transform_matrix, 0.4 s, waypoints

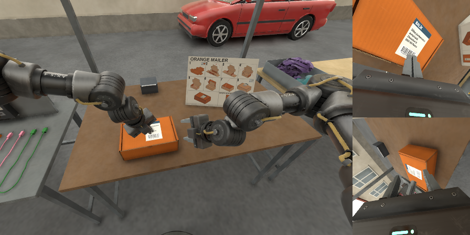R 503 -81 175, 64 44 -63, -66 -9 -74, 60. L 549 68 133, 34 -25 -90, 44 -81 39, 2. Base. Camera 133 -8 614, 71 -7 -70, -9 -100 0
right matrix: 0.382 -0.664 0.643 0.503 -0.895 -0.093 0.436 -0.081 -0.230 -0.742 -0.630 0.175; gripper: 0.060
left matrix: 0.831 0.437 0.344 0.549 0.530 -0.810 -0.251 0.068 0.169 0.391 -0.905 0.133; gripper: 0.002
base: 0.000 0.000 0.000

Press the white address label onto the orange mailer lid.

right matrix: 0.382 -0.663 0.643 0.502 -0.895 -0.093 0.436 -0.081 -0.229 -0.743 -0.629 0.175
left matrix: 0.830 0.436 0.347 0.524 0.530 -0.811 -0.249 0.164 0.173 0.391 -0.904 0.171; gripper: 0.060
